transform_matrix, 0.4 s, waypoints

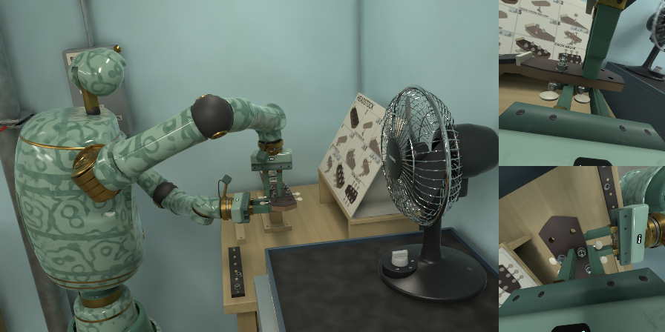R 524 -180 213, -1 -1 -100, -92 38 1, 22. L 526 -177 172, 93 -37 2, -37 -93 0, 28. Base. Camera 123 -1350 735, 26 91 -33, 95 -30 -9
right matrix: -0.380 -0.925 -0.012 0.524 -0.925 0.380 -0.007 -0.180 0.011 0.009 -1.000 0.213; gripper: 0.022
left matrix: -0.019 -0.375 0.927 0.526 0.006 -0.927 -0.375 -0.177 1.000 -0.002 0.020 0.172; gripper: 0.028
base: 0.000 0.000 0.000

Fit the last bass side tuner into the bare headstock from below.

right matrix: -0.331 -0.944 -0.006 0.523 -0.944 0.331 0.001 -0.176 0.001 0.006 -1.000 0.232; gripper: 0.026
left matrix: -0.021 -0.362 0.932 0.519 0.004 -0.932 -0.362 -0.174 1.000 -0.004 0.021 0.151; gripper: 0.036
